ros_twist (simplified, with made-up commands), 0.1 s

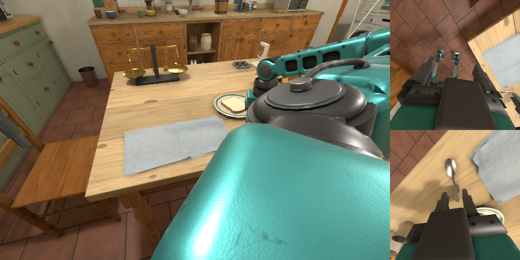R 129 -589 56, 0 0 -100, 95 31 0, 35. L 451 -42 242, 0 0 -100, 0 -100 0, 94. Camera 82 -73 447, 37 -65 -67, -87 -50 0

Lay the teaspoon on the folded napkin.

right_twist: {linear: {x: 0.003, y: -0.011, z: -0.082}, angular: {x: 0.00, y: 0.00, z: 0.00}}
right_gripper: {position: 0.032}
left_twist: {linear: {x: 0.000, y: 0.000, z: 0.000}, angular: {x: 0.00, y: 0.00, z: 0.00}}
left_gripper: {position: 0.094}
